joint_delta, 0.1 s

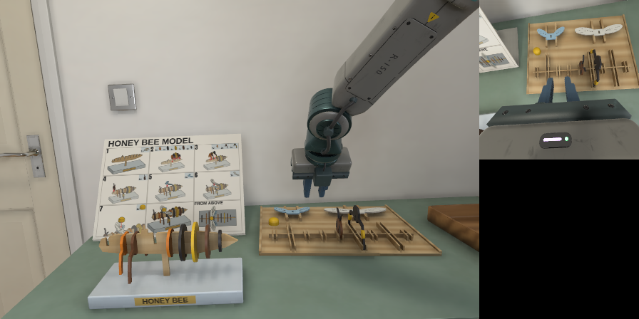R joints 12 35 32 103 105 -27 78, 691 98 154, 61 -4 -79, -7 -100 0, 22. Torso joints 487. Base. Camera 45 264 355, 98 0 -18, -1 -100 -4

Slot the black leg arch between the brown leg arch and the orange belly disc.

R558515506483518522435500 B500500500
